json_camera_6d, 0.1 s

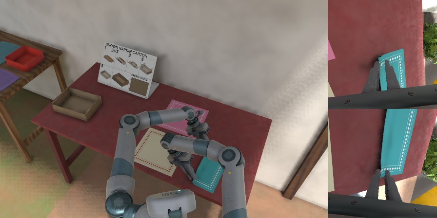R 154 362 1525, 50 78 38, 73 -14 -67, 14. L 261 223 1666, 50 77 39, 73 -14 -67, 16. Base. Camera 2158, 2 -71 -70
{"right": {"position": [0.154, 0.362, 1.525], "rotation": [0.469, -0.613, 0.636, 0.729, -0.138, -0.671], "gripper": 0.014}, "left": {"position": [0.261, 0.223, 1.666], "rotation": [0.462, -0.618, 0.636, 0.731, -0.141, -0.667], "gripper": 0.016}, "base": [0.000, 0.000, 0.000]}

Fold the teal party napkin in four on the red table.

{"right": {"position": [0.145, 0.340, 1.510], "rotation": [0.474, -0.616, 0.630, 0.767, -0.064, -0.639], "gripper": 0.016}, "left": {"position": [0.250, 0.201, 1.652], "rotation": [0.470, -0.620, 0.628, 0.765, -0.069, -0.640], "gripper": 0.018}, "base": [0.000, 0.000, 0.000]}
